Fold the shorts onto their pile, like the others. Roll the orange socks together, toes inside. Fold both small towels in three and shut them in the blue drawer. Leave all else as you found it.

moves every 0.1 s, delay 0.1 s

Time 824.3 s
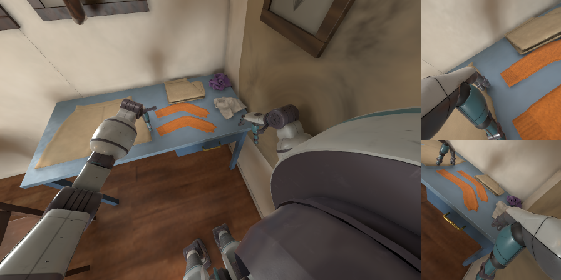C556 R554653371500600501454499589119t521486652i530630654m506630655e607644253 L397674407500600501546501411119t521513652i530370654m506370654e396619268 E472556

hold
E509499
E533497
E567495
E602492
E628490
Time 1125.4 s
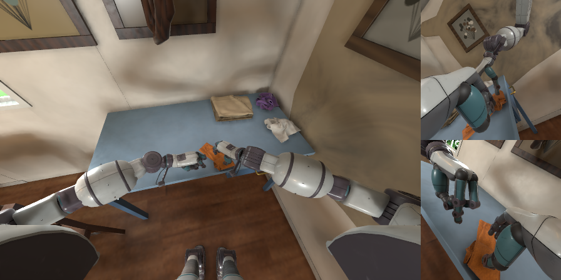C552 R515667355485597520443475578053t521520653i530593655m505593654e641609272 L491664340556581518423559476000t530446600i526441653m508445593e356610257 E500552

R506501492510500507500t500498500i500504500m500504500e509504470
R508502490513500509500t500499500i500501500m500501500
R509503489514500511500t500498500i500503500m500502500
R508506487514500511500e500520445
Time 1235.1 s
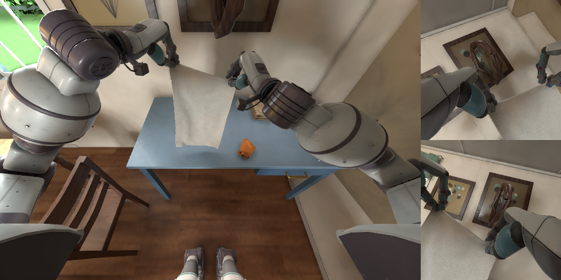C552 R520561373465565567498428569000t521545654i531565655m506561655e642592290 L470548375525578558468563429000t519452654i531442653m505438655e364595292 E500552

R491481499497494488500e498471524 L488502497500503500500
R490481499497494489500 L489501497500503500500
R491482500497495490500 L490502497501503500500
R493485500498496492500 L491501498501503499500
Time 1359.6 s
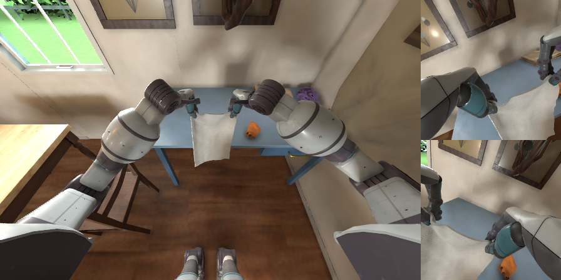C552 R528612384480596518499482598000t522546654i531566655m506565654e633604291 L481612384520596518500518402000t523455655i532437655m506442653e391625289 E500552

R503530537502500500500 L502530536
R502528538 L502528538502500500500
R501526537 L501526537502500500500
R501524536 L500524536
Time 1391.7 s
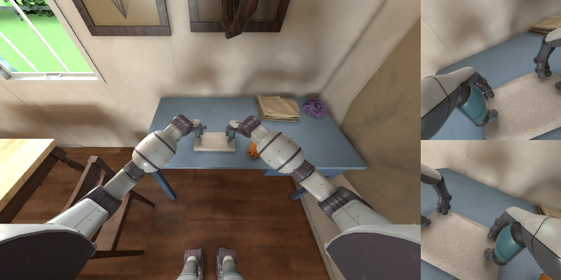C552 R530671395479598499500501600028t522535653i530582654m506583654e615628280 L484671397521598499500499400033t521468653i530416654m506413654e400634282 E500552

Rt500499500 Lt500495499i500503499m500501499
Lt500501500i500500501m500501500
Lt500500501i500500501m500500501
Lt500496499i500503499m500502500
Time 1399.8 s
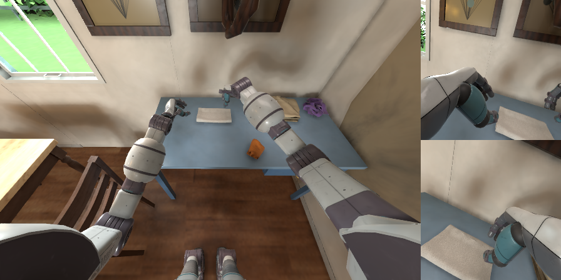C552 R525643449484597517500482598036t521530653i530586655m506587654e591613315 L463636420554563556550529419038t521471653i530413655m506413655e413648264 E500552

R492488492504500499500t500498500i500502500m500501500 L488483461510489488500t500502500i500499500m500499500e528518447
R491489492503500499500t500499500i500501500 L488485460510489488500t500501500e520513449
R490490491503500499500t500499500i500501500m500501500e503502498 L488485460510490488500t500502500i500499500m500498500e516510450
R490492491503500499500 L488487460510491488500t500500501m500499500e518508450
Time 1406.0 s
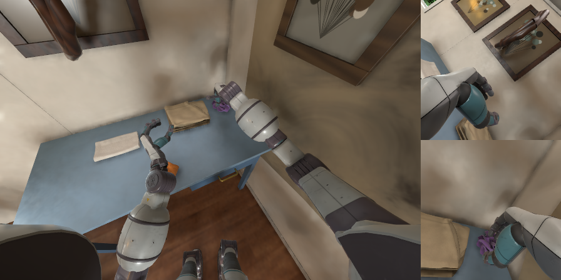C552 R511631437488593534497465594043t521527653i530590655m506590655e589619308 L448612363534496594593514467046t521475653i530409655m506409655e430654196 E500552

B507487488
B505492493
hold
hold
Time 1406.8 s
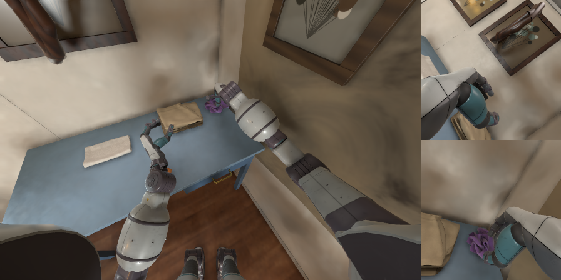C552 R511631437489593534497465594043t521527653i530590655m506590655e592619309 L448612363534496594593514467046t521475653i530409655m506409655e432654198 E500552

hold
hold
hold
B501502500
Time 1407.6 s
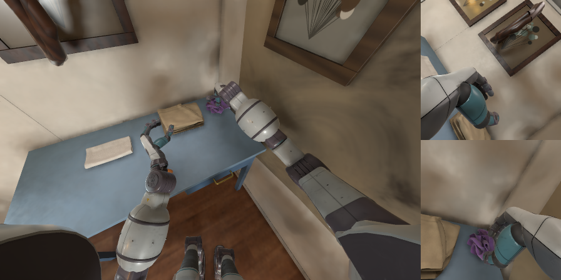C551 R511631437488593534497465594043t521527653i530590655m506590655e591619308 L448612363534496594593514467046t521475653i530409655m506409655e431654197 E500552

B522533500
B522534500
B521532500
B518527500
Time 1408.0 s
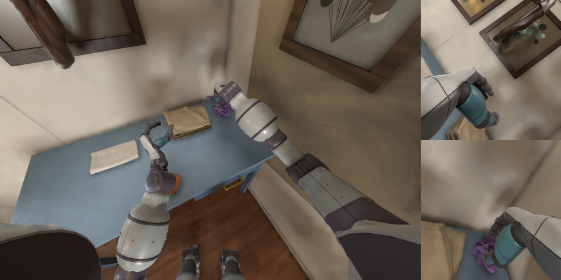C552 R511631437489593534497466594043t521527653i530590655m506590655e593619307 L448612362534496594593514467046t521475653i530409655m506409655e433653196 E500552

B514520500
B508511500
hold
hold
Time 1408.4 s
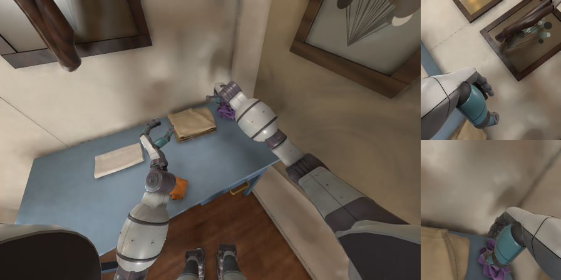C552 R511632437489593534497466594043t521527653i530590655m506590655e592619308 L448613362534496594593513466046t521475653i530409655m506409655e432653197 E500552

hold
hold
hold
hold
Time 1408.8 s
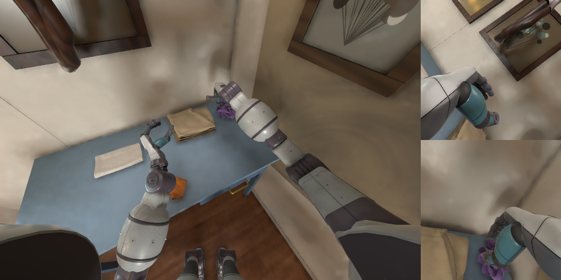C552 R511631437489593534497465594043t521527653i530590655m506590655e591619309 L448612363534496594593514467046t521475653i530409655m506409655e431654198 E500552

hold
hold
R513498507499499499500
R525500514497498498500
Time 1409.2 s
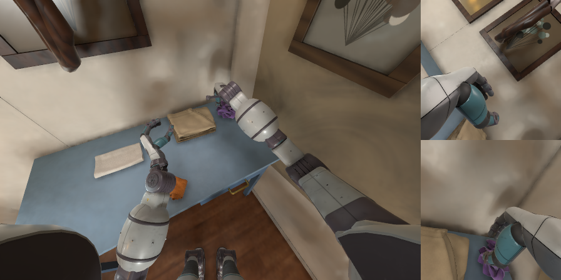C552 R511631437489593534497466594043t521527653i530590655m506590655e591619309 L448612363534496594593514467046t521475653i530409655m506409655e431654197 E500552

R535503521495497497500
R538509522493497496500
R541510525493497495500
R540513525492496495500
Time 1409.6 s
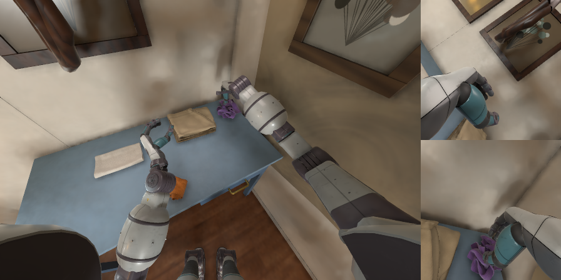C552 R525633445493596526492473596043t521527653i530590655m506590655e596613312 L448612362534496594593514467046t521475653i530409655m506409655e431654197 E500552

R538517524492496495500
R536520523492496494500
R532524522492496494500
R528526521492496494500
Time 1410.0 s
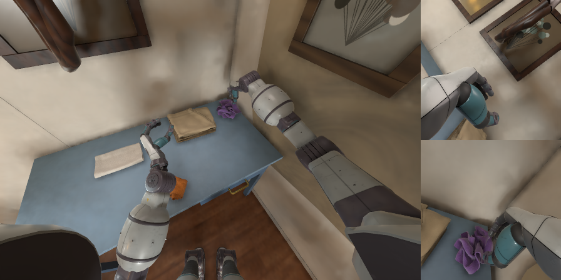C552 R540641454499599515484485598043t521527653i530590655m506590655e597605318 L448612363534496594593514467046t521475653i530409655m506409655e431654197 E500552

R522528518492496495500
R517529516492496495500
R513531513493496495500
R509530512494497495500
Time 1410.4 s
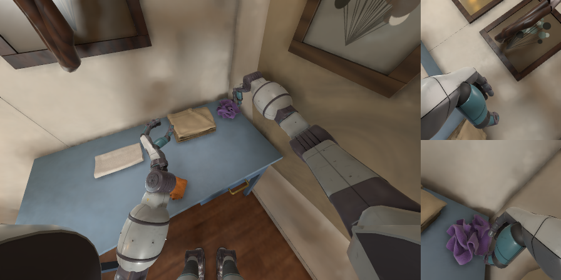C552 R549652461506600503478498598043t521527653i530590655m506590655e591599325 L448612363534496594593514467046t521475653i530409655m506409655e431654197 E500552

R506527509495497495500
R503523507496498496500
R501514504
hold
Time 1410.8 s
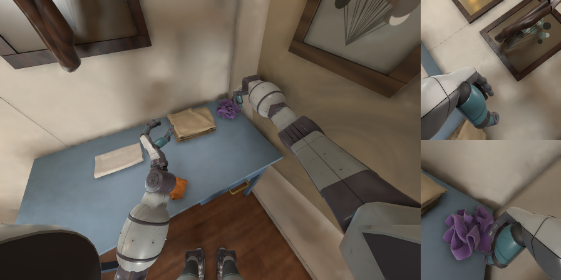C552 R552663464511599496474506596043t521527653i530590655m506590655e581594331 L448612363534496594593514467046t521475653i530409655m506409655e431654197 E500552

hold
hold
hold
hold
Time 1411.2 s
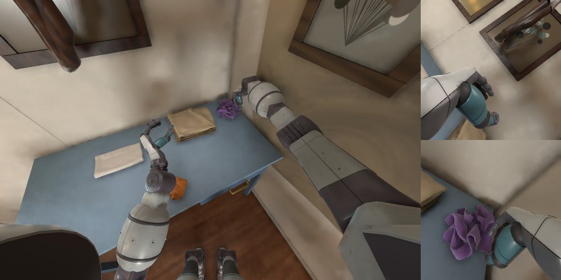C552 R552663464511599497474506596043t521527653i530590655m506590655e579594332 L448612363534496594593514467046t521475653i530409655m506409655e431654198 E500552

hold
R500498500
R500497500
R500497500
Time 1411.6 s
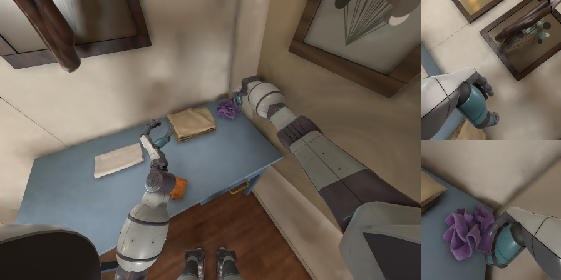C552 R552663464511599497475506596043t521527653i530590655m506590655e579594331 L448612362534496594593514467046t521475653i530409655m506409655e431654197 E500552

hold
hold
R499507501499502498500
R498514501499504497500
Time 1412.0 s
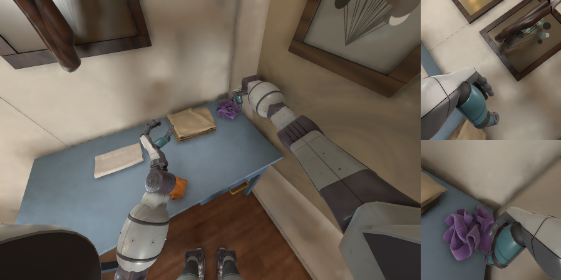C552 R552663464512599497475506597043t521527653i530590655m506590655e580594331 L448612363534496594593514467046t521475653i530409655m506409655e431654197 E500552

R496518500500505497500
R497517500501504498500
R498514500501503499500
R500512500500502499500
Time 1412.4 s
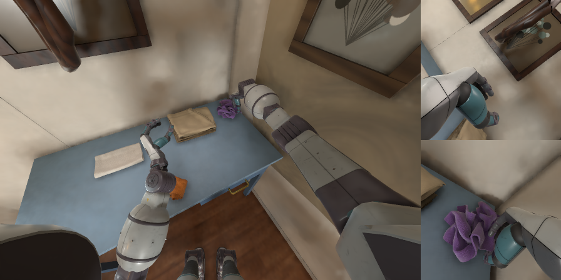C552 R551669464514599495480507598043t521527653i530590655m506590655e575594332 L448612362534496594593514467046t521475653i530409655m506409655e432654197 E500552

R499511500
R499510501
R499506501
R500502500500501500500
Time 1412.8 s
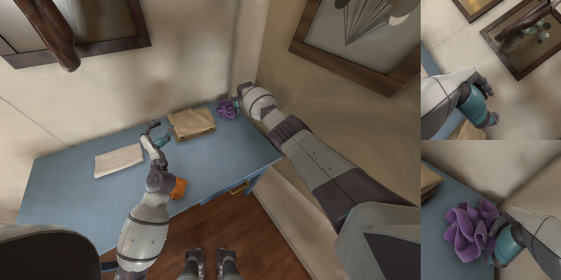C552 R551674464515599495482508598043t521527653i530590655m506590655e572594333 L448612363534496594593514467046t521475653i530409655m506409655e431654197 E500552

R500500500
hold
hold
R500500500
R501502500
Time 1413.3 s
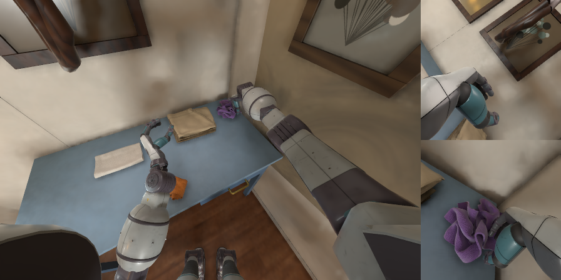C552 R551674465515599495483508598043t521527653i530590655m506590655e571594333 L448612363534496594593514467046t521475653i530409655m506409655e431654197 E500552

R501504500
R501505500
R500505500
R500505500
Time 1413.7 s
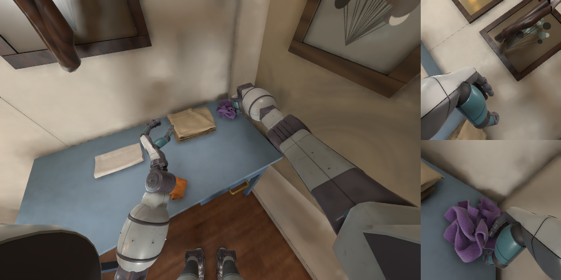C552 R551675465515599495483508598043t521527653i530590655m506590655e570594333 L448612363534496594593514467046t521475653i530409655m506409655e431654197 E500552

hold
hold
hold
R500503499
hold
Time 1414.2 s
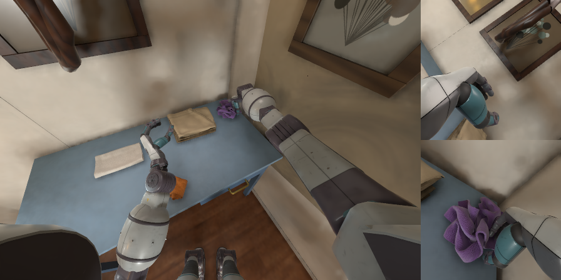C552 R551676465515599495483507598043t521527653i529589655m506590655e570594333 L448612363534496594593514467046t521475653i530409655m506409655e431654198 E500552

Ri501501500
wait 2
R501502498
R502502494
R505502490499500501500
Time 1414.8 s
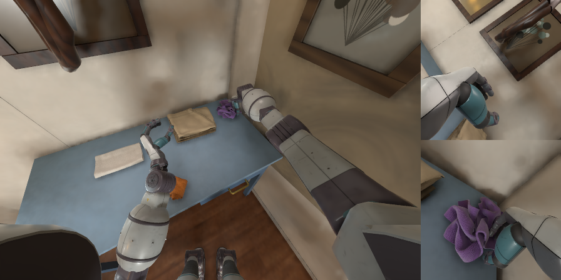C552 R551676465515599496483507598043t521527653i530590654m506590655e570595333 L448612363534496594593514467046t521475653i530409655m506409655e431654197 E500552

R507502486
R509502482499500501500
R511502477499500501500
R513501471499500502500
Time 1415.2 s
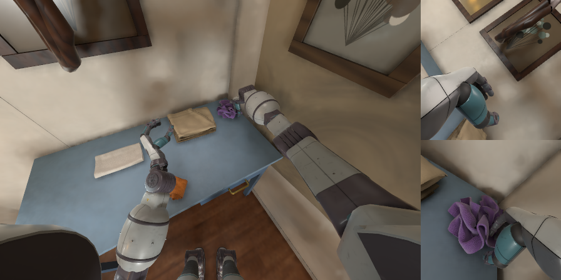C552 R553676460514599496483507598044t521527653i530591654m506590655e579600328 L448612362534496594593514466046t521475653i530409655m506409655e431653197 E500552

R515501465499500502500i500499500
R516501460499500502500
R516500458498500502500i499498500
R516500456498500502500
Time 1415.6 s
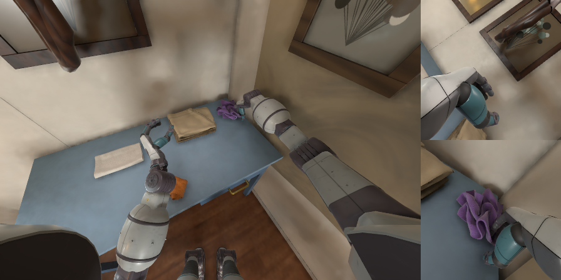C552 R558676447512599496483506598044t521527653i530591655m506590655e595608316 L448612362534496594593514466046t521475653i530409655m506409655e431653197 E500552

R515500454498500502500
R515501451498500502500
R514500449499500503500
R514500446499500503500i501500500
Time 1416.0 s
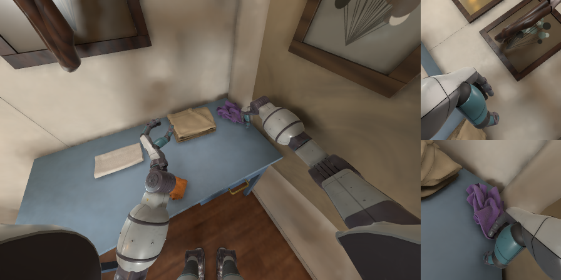C552 R564675429510599495483507598043t521527653i529590655m506590655e611614302 L448612362535496594593514466046t521475653i530409655m506409655e431653197 E500552

R513502444498500502500
R512503445498500502500i500501500
R512504446498500502500
R512504446498500502500
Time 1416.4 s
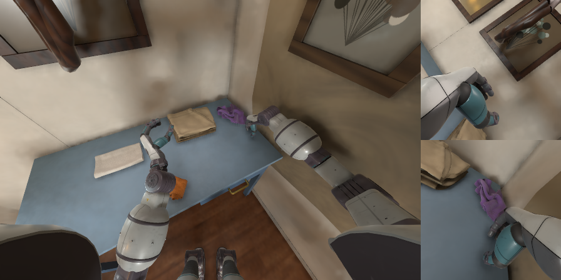C552 R569675411507600495483506598043t521527653i530589655m506590655e625617284 L448612363535496594593514466046t521475653i530409655m506409655e431653197 E500552

R513503447498500502500
R513503447498500502500
R513503447499500502500
R512503448499500502500
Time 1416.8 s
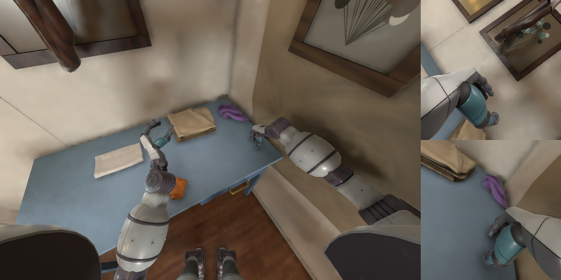C552 R574677387504600494483507598043t521527653i530590655m506590655e638615267 L448612363535496594593514466046t521475653i530409655m506409655e431653197 E500552

R512504450
R511504455498501502500
R510504460i500499500
R508503466
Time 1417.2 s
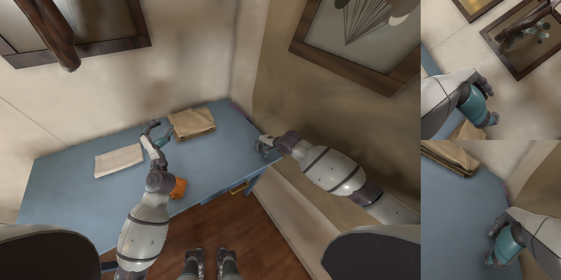C552 R579677368502600494483506598044t521527653i530591655m506590655e648609252 L448612363535496594593514466046t521475653i530409655m506409655e431654198 E500552

R507502473
R506501482i500497500
R503501491
hold
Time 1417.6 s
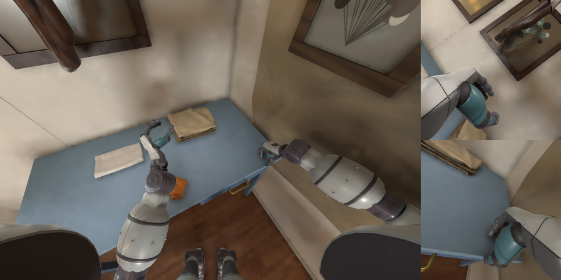C552 R581677357501600494483506598044t521527653i530591655m506590655e654603244 L448612363534496594593514466046t521475653i530409655m506409655e431653197 E500552

hold
Ri501499500
hold
hold
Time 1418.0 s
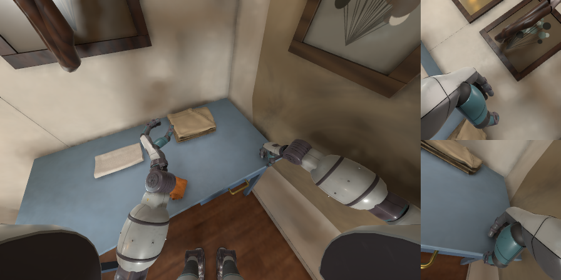C552 R582677356501600493483507598043t521527653i530589655m506590655e654603243 L448612363534496594593514467046t521475653i530409655m506409655e431654197 E500552

hold
R498495498501499500500
R496488497502499500500i499500500
R495483497503500500500i499501500
R495484497502500501500
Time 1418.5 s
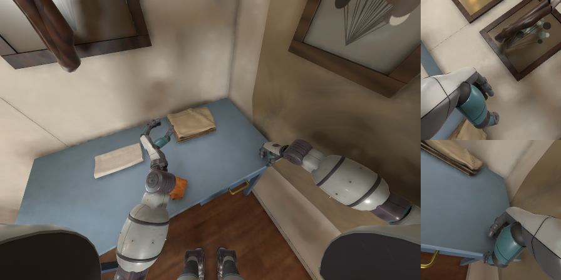C552 R581676356501600494482506598042t521527653i531589655m506590655e655602242 L448612362534496594593514467046t521475653i530409655m506409655e431653197 E500552

R497490498i500501500
hold
R500500500500500500500
hold
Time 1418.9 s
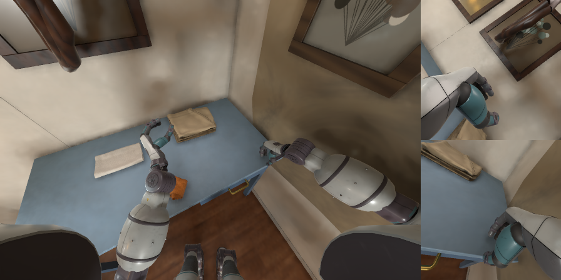C552 R579670355501600496482504598043t521527653i530590655m506590655e656600242 L448612363534496594593514467046t521475653i530409655m506409655e431654197 E500552

hold
B497502498
B487507494
B474514487
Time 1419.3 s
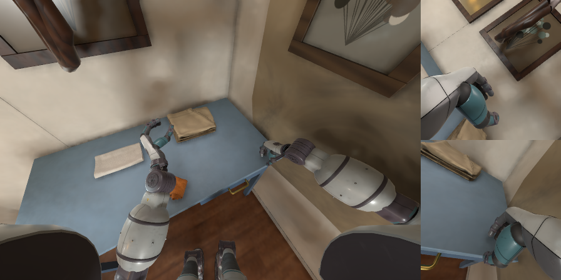C552 R579671355501600496482504598043t521527653i530590655m506590655e656600242 L448612362534496594593514467046t521475653i530409655m506409655e431654197 E500552

B460521481
B451527475
B445530473
B445531472
